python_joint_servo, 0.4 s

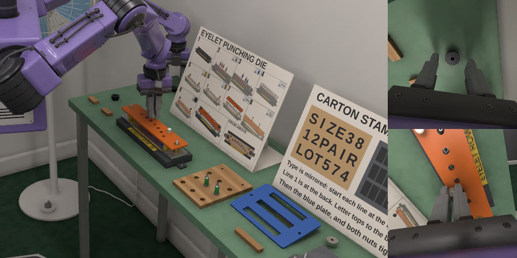R joints 124 -14 43 84 -22 -59 -16, 450 80 78, 0 0 -100, -100 -8 0, 11. L joints 105 44 46 70 -45 -75 -63, 592 374 40, 0 0 -100, 98 -18 0, 46. Torso joints 708. Base. Camera 80 -1436 902, 28 83 -49, 96 -27 8
right.servo_j([2.168, -0.245, 0.758, 1.469, -0.379, -1.026, -0.274])
right.gripper.move(0.011)
left.servo_j([1.839, 0.765, 0.803, 1.216, -0.783, -1.317, -1.105])
left.gripper.move(0.046)
torso.move(0.708)
base.move(0.000, 0.000, 0.000)

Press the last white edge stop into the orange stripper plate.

right.servo_j([2.168, -0.246, 0.758, 1.470, -0.378, -1.026, -0.274])
right.gripper.move(0.022)
left.servo_j([1.839, 0.765, 0.804, 1.215, -0.781, -1.319, -1.105])
